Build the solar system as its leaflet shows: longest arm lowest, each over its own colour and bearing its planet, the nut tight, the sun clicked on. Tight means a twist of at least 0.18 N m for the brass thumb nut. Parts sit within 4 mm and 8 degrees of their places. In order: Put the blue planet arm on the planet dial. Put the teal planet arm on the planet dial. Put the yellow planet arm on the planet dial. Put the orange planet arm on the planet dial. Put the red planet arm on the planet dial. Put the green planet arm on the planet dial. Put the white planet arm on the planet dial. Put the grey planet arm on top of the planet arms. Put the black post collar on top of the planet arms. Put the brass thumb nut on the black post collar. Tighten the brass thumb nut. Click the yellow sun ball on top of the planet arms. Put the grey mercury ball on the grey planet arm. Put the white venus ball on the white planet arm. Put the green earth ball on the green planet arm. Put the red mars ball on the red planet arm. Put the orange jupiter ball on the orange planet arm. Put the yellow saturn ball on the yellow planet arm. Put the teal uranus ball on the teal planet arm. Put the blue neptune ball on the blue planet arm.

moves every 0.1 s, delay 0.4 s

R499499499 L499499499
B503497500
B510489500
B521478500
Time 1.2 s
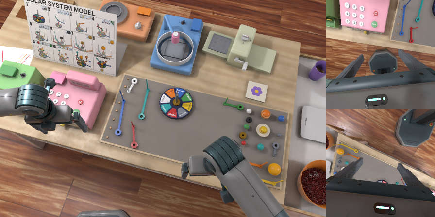C568 R529725283500600500400500495128e571672210 L408740323500600500600500504128e326690312

B531467500
B538460499
B541456499
B542455500
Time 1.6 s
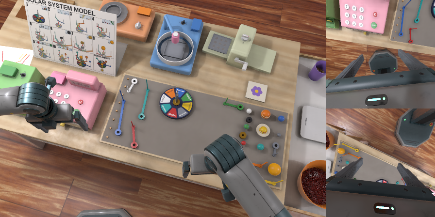C568 R530724283500600500400500495128e572672212 L409739324500600500600500504128e328690314

B539458500
B533464500
B525473499
B516484500
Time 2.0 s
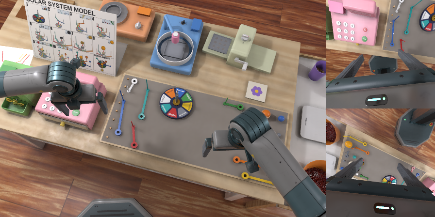C568 R548725302500600499400500496128e587673227 L428740343500600500600500504128e343690329

hold
hold
hold
hold
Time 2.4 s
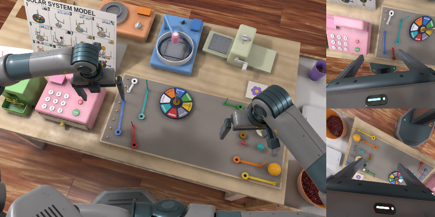C568 R561725315499600499400499496128e602672242 L441740356499600500600501504128e357689344

hold
hold
hold
hold
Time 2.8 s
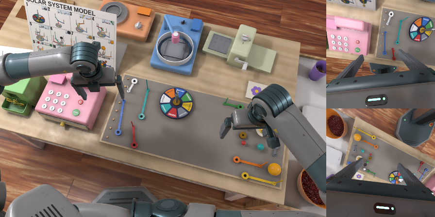C568 R560724315500600500400500496128e603672243 L440739356500600500600500504128e358689345

hold
hold
hold
hold
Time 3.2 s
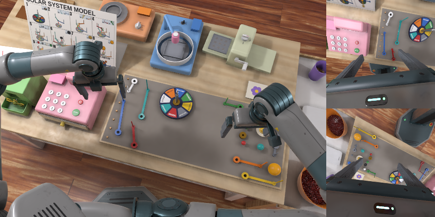C568 R561725316500600499400500496128e603672243 L441740357500600500600500504128e358690346

hold
R498500498
R497501498500501501500
R497503499500502502500e503510502
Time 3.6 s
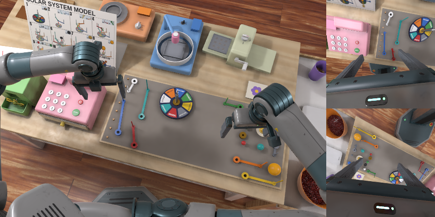C568 R561725316500600499400500496128e603672243 L441740356500600500600500504128e358690346

R496504499500502503500e503513504
R495505499500503503500e504516504
R494506499500503503500e504516504
R492507500500503504500e504518505
R490507500500503504500e504520507
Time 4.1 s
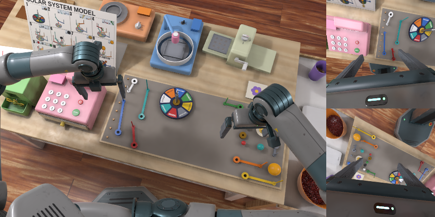C568 R561725315499600499400499497128e603673243 L441740356500600500600500504128e358690346

R489508501500503505500e504522508
R487508502500503505500e504523510
R486508503500503505500e503523513
R484508504500503505500e503525515
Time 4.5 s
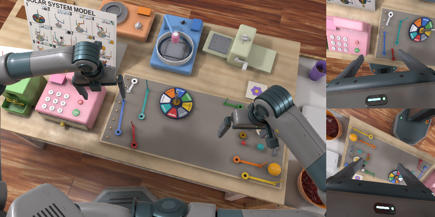C568 R559727316495600500400495500128e604678244 L441740356500600500600500504128e358689346

R482508505500503505500e502524517
R480507506499502505500e501522521
R478506507499502504500e500519524
R477505508499501504500e499518525
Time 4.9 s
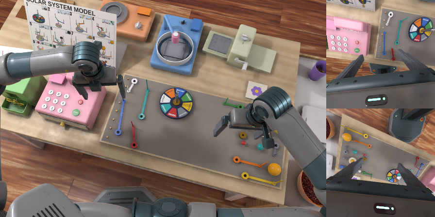C568 R555731317489599500401489504128e605685246 L441739356500600500600500504128e358689346

R476503508499501503500e498518526
R476502508499501503500e497516527
R475500509
R475499509499500501500
